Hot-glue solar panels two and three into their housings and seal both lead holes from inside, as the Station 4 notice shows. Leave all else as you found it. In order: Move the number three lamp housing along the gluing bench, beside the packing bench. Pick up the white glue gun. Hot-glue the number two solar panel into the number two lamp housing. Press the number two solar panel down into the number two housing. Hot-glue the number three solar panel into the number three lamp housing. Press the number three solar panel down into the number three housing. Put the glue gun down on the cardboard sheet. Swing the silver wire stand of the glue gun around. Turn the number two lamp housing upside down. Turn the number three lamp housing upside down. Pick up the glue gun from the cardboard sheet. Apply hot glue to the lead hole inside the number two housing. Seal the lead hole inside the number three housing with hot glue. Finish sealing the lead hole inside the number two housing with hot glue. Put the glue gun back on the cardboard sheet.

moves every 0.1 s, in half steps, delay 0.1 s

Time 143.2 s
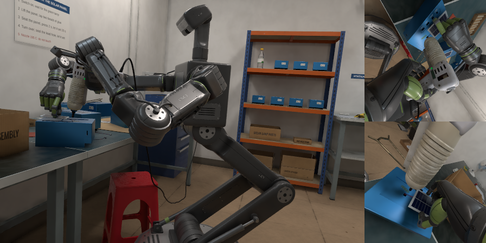C507 R385535502498600501523502403035t515513611i515581612m506545564r490542558l478541553e422500582 L424494499490482598508402483042t513478623i521420625m505422625r488424621l472412609e484524419

L494496501m500517495l501502500
L498496502
hold
Lt505463485m500516495r500505499l500501500
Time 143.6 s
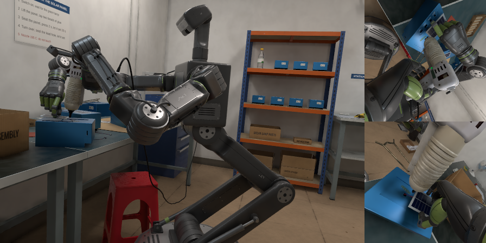C507 R385535502498600501523502403035t515513611i515581612m506545564r490542558l478541553e422500582 L422494498490482598508402483042t514478624i520420625m504423625r488426621l473414610e483523420

hold
Lt505464487i500525495m500514496l500501500
L505494503t503472491i500521496m500511497r500503500
L511490505t502480495i500516498m501509498r500502500
